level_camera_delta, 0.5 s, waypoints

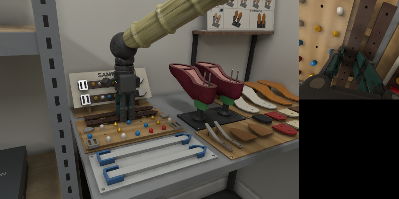R -80 307 686, 0 100 0, -42 0 91, 35. Camera 325, 1 35 94, 100 -2 0

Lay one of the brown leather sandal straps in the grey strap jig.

R517491508
